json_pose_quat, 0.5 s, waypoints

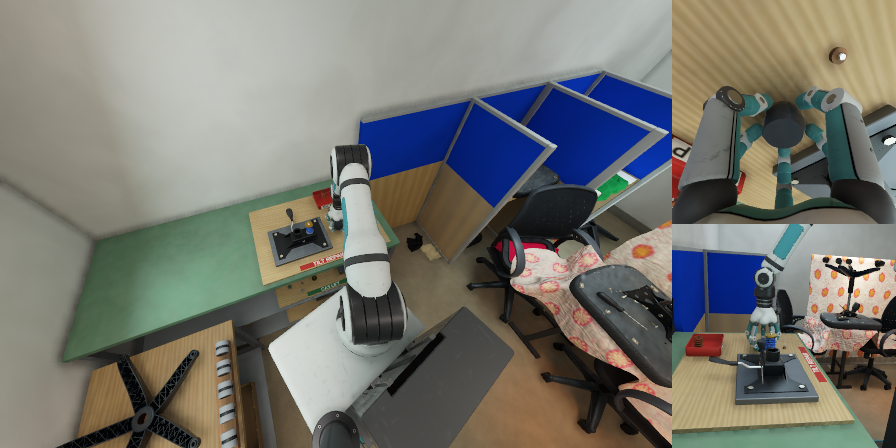R 556 -309 856, 0 0 -100, 37 93 0, 57, tips 0 -35 147, 34 -11 147, 22 30 147, -21 30 147, -34 -11 147. Base. Camera 2 139 1814, 47 -37 -80, -61 -79 0
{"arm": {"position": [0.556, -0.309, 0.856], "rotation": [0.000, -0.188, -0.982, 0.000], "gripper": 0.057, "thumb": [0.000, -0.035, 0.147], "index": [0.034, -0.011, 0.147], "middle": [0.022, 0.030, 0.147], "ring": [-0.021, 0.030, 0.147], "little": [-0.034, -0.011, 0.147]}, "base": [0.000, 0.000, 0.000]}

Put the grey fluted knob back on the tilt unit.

{"arm": {"position": [0.556, -0.309, 0.857], "gripper": 0.030, "thumb": [0.000, -0.008, 0.135], "index": [-0.001, 0.000, 0.128], "middle": [-0.001, 0.000, 0.128], "ring": [0.000, -0.001, 0.129], "little": [0.001, 0.001, 0.128]}}
